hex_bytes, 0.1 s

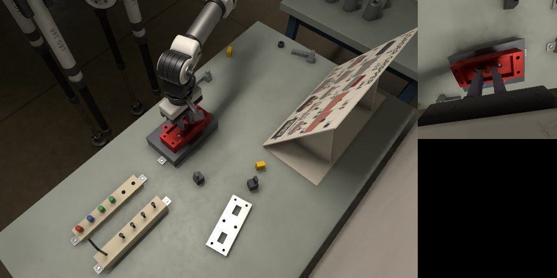R -81 736 481, 1 100 0, -68 1 -74, 21. Base. Camera 823, -1 87 50, 100 2 0

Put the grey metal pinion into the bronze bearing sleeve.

7FE7D97A87FF8017E4A34800800800
